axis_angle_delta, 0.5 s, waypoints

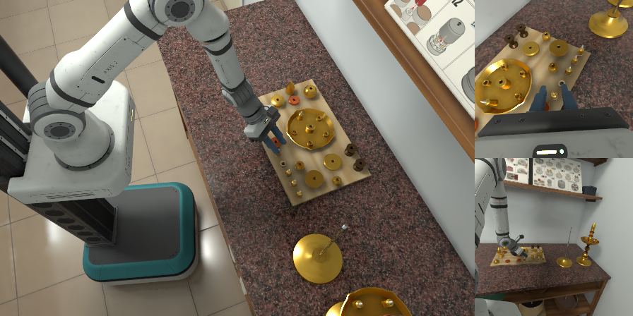R 606 13 74, 52 -41 -75, -61 -79 0, 29. Base. Camera 456 -515 1060, 2 45 -89, 100 -8 -2

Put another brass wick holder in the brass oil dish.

position: 0.4 0.0 -3.0
base: 0.0 0.0 0.0
